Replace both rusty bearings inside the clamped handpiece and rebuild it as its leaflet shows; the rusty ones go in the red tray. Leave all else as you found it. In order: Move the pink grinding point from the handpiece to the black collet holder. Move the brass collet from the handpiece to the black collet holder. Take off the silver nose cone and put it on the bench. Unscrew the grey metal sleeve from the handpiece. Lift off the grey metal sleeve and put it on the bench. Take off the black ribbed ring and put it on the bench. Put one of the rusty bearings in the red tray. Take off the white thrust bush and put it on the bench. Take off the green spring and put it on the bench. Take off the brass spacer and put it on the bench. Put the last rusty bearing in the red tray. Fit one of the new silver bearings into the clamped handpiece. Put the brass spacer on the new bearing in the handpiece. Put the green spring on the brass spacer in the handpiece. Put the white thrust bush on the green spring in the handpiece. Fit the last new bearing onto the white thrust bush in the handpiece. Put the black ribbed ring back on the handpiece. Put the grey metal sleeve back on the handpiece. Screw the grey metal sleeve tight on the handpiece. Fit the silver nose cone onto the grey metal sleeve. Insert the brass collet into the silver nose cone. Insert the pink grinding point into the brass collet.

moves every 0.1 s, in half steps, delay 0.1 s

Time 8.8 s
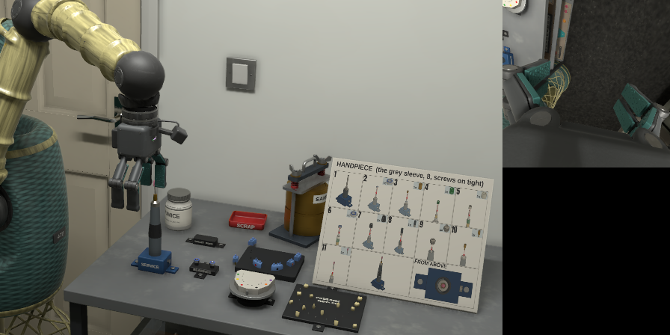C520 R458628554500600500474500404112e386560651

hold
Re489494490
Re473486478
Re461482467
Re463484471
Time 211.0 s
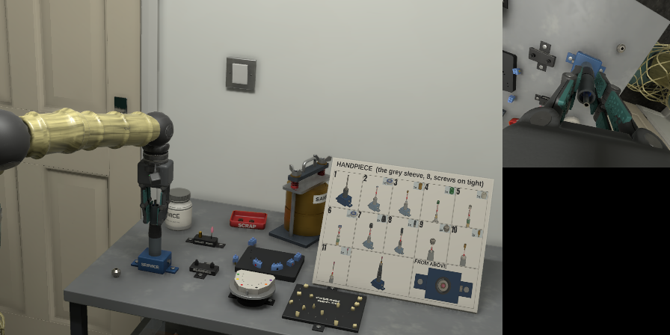C520 R450686668500600500401500517024e389607566

R500496500500464500500
R500498500500422500500e513530487
R500502500500400500500
R500502500500394500500e519540485
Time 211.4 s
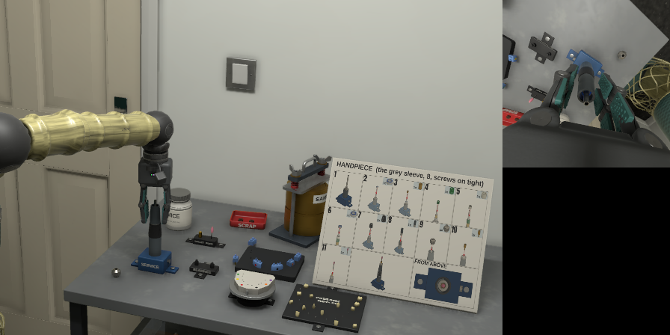C520 R449686668500600500401500490039e390609565

R499498502500394500500
R499500502500394500500e517536488
R499500502500396500500
R500500500499396502500e516532490
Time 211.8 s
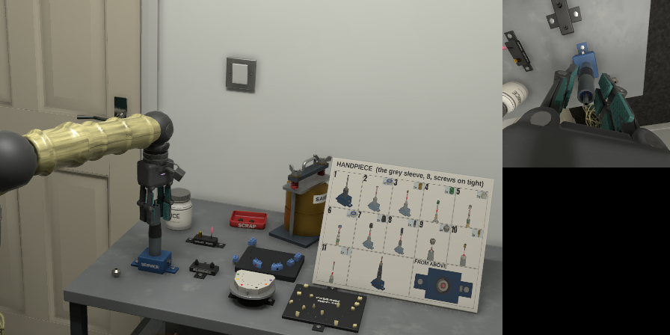C520 R450686668500600500437500422039e394617562

R499500502500394500500
R499502502500394500500e513532491
R499500502500394500500
R500500500499394502500e513528496
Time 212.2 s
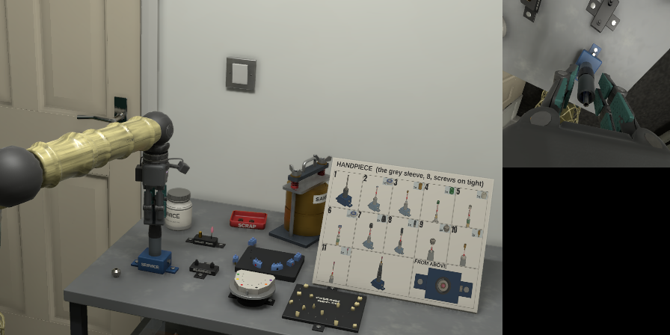C520 R450686668500600500510500400039e396623560

R500498500500394500500
R500500500500396500500e510526494
R497500501500396500500
R499500502500394500500e511526496
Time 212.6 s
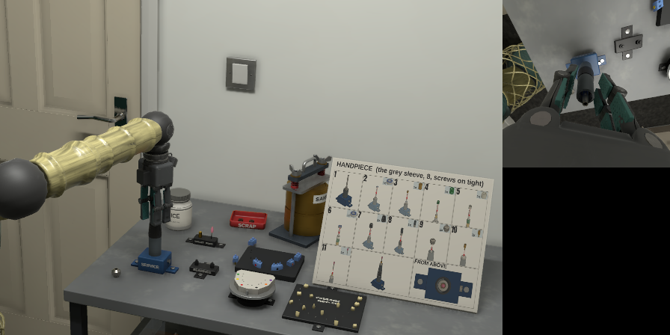C520 R450686667500600500577500436039e399629559

R499500502500394500500
R499500502500394500500e511524496
R499500502500394500500
R500500500500396500500e510524498
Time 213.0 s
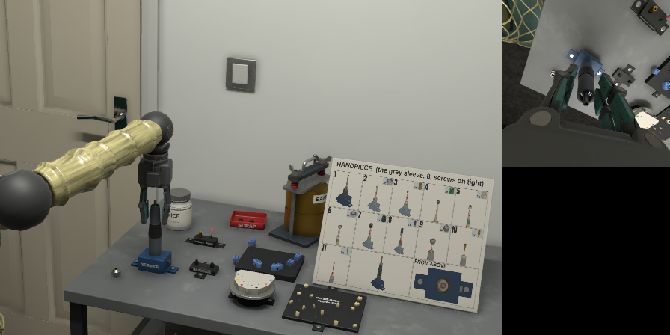C520 R449686668500600500600500510039e401634558

R500500500500396500500
R500500500500396500500e509522500
R499498502500394500500
R499500502500396500476e509520500
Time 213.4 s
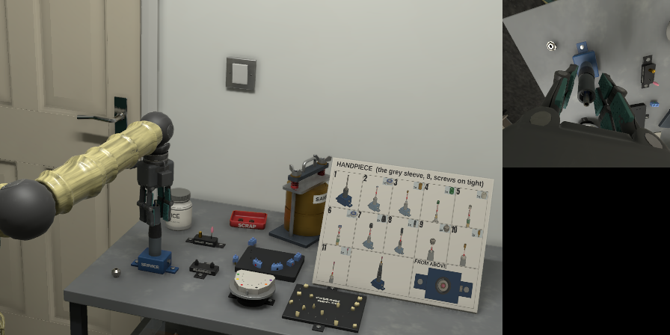C520 R450686667500600500564500577039e403638557

R499500502500428500500
hold
R500500500500528500500
R500500500500576500500e495488502
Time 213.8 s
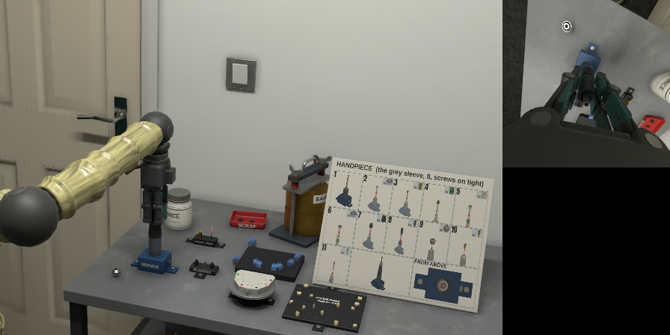C520 R450686668500600500518500598024e404641557

R500500500498600499500
R500500500500606500500e494480504
R500500500500606500500
R500498500498606499500e494480504
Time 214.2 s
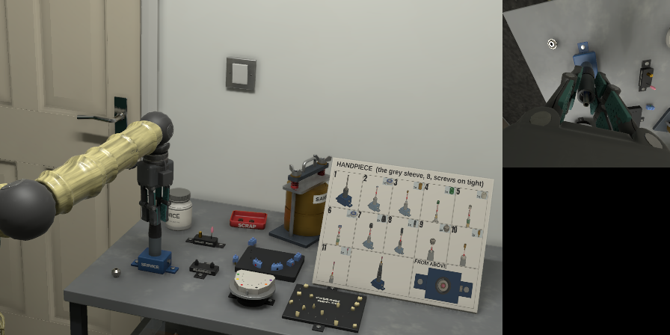C520 R450686668500600500574500568023e402638557

R500498500498606499500
R500498500500606500500e492480503
R500498500500606500500
R500498500500606500500e491478504
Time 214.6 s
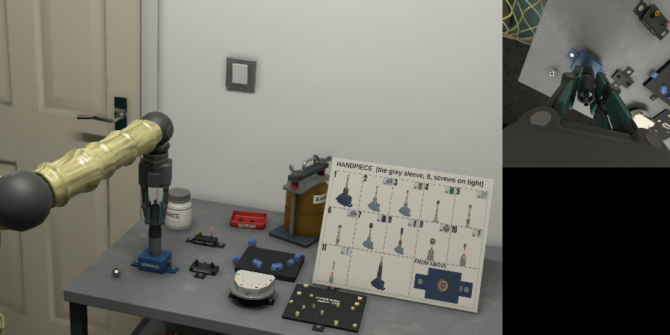C520 R450686668500600500600500495023e401633558

R500498500500606500500
R500498500500606500500e490476506
R500498500498606499500
R500498500498606499500e492476507
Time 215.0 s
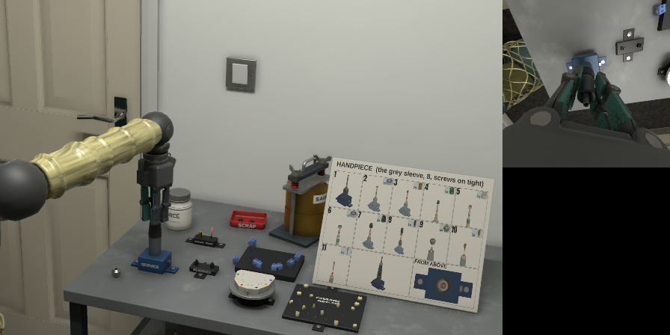C520 R450686668500600500567500426023e398628559

R500498500500606500500
R500498500500604500500e489474508
R500498500498604499500
R500498500498606499500e488470510
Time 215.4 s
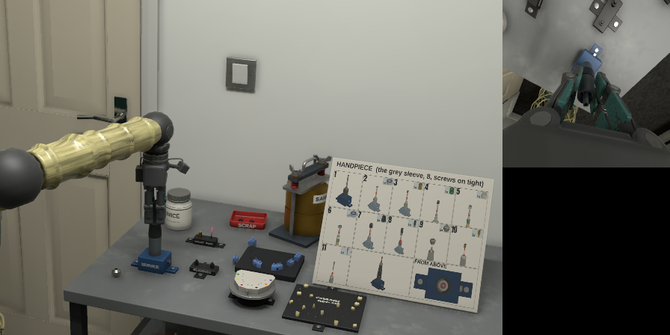C520 R450686668500600500496500400023e396623560

R500498500498606499500
R500498500500606500500e487468512
R500498500498606499500e487468513
R500498500498606499500
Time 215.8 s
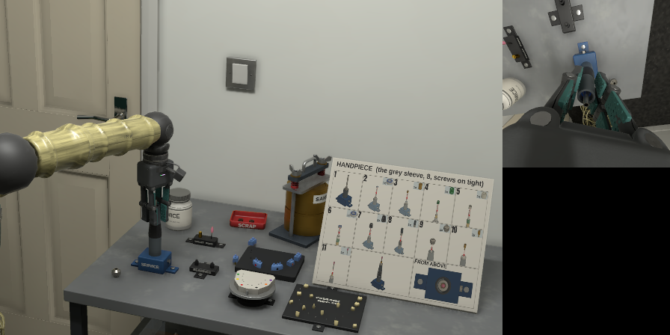C520 R449686668500600501426500432023e393616562

R500498500500606500500e483464516
R500498500500602500500e486466515
R500498500500572500500
R500498500498530499500
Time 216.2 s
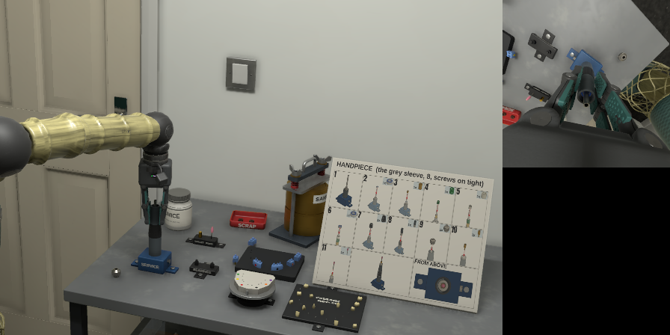C520 R450686668500600500400500503023e390609565

hold
hold
R500498500500456500515e509520491
R500498500500412500500
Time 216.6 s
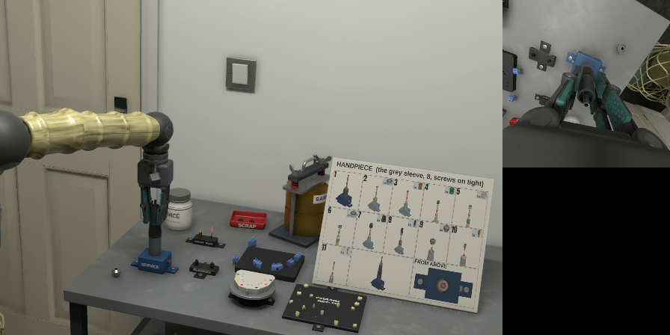C520 R449686668500600500401500517023e389607566

R500498500500396500500e517538484
R499500502500396500500
R499500502499394502500e518536487
R499500502500394500500
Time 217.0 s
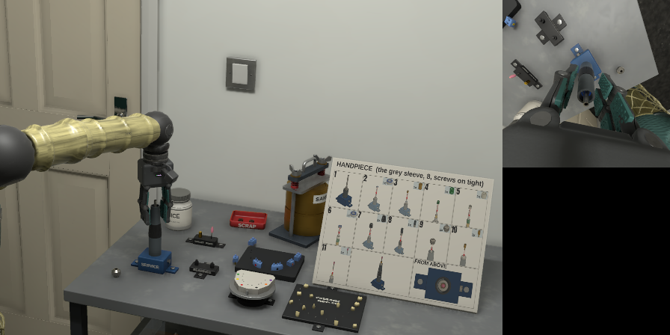C520 R450686668500600500414500449039e392614563

R500500500500394500500e516534490
R500500500500394500500
R499500502500396500500e513530493
R499500502500394500500
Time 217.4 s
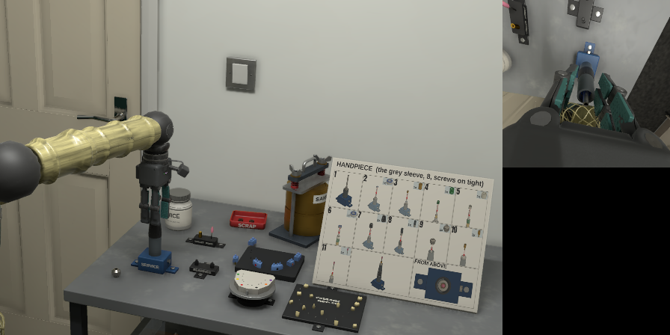C520 R450686667500600500475500403039e395621560

R499500502500394500500e514530494
R500500500500394500500
R500502500500396500500e512526495
R499500502500396500500
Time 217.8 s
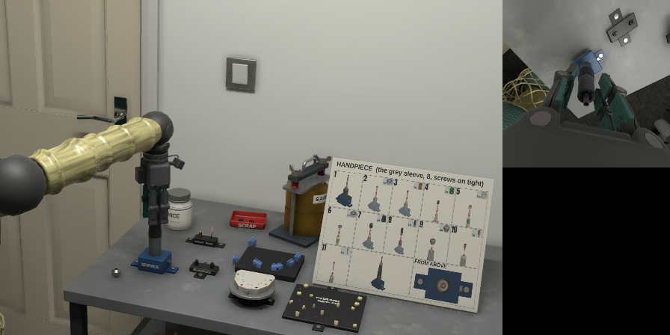C520 R450686668500600500551500414039e398627559

R499500502500394500500e511526496
R499498502500394500500
R500500500500394500500e511526496
R499500502500396500500
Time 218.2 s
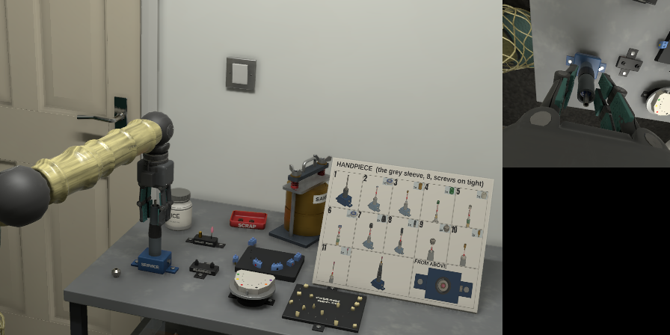C520 R450686668500600500597500475039e400632558

R499500502500396500500e510524498
R499498502500394500500
R500500500500394500500e508522497
R500500500500396500500
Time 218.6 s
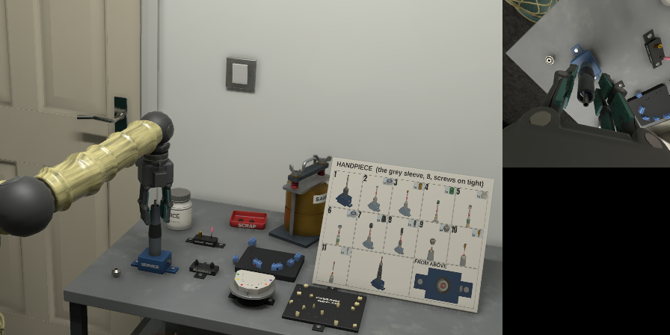C520 R450686668500600500586500550039e402637558

R500500500500394500500e508522497
R499500502500400500476
R499500502500436500500
R499500502500482500500
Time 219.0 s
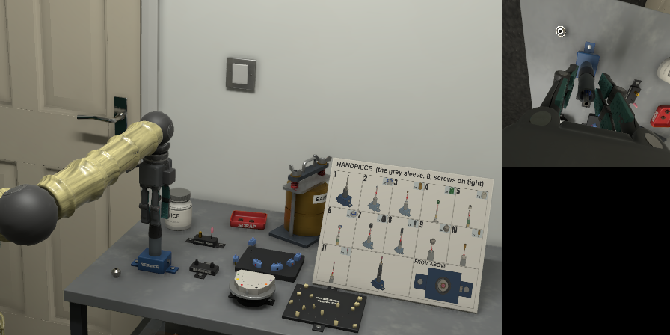C520 R450686668500600500528500596035e404641557

R499500502500538500500e500500500
R499500502500582500500
R499500502498602499500e493480501
R499500502498606499500
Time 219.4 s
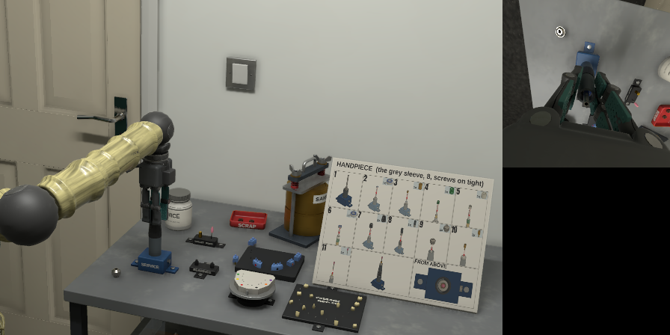C520 R450686668500600500546500589024e403640557

R499500502500606500500e493482501
R499498502500606500500
R499498502500604500500e492480503
R499498502500604500500
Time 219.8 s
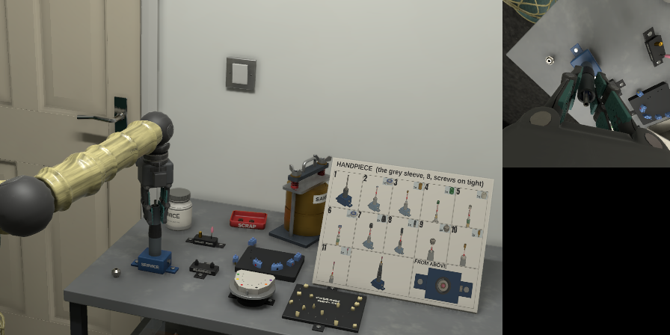C520 R450686668500600500595500530024e402635558

R499498502500606500500e492480503
R499498502498606499500
R499498502500606500500e491478504
R500498500500610500500
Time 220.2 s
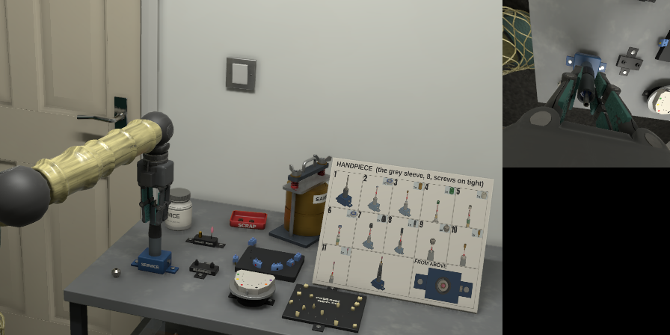C520 R450686668500600500590500456024e400631559

R500500500500610500500e490476506
R500500500498608499500
R500500500498608499500e490476506
R500500500500610500500
